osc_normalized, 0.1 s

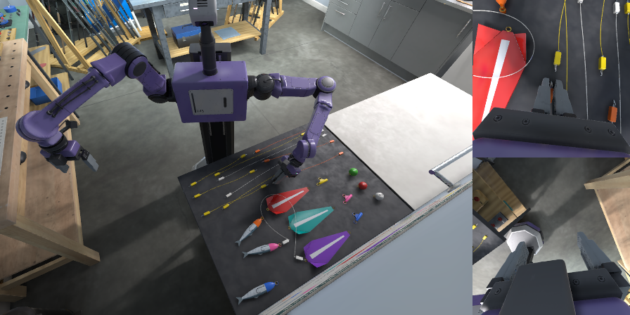R 488 -468 273, 0 0 -100, 0 -100 0, 94. L 433 289 23, 24 -54 -81, -92 -40 0, 11. Base. Camera 955 64 934, -59 4 -81, 6 100 1

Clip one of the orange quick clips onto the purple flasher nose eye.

[0.000, 0.000, 0.000, 0.000, 0.000, 0.000, -1.00, 0.000, 0.000, 0.050, 0.000, 0.000, 0.000, 1.00, 0.000, 0.000, 0.000]
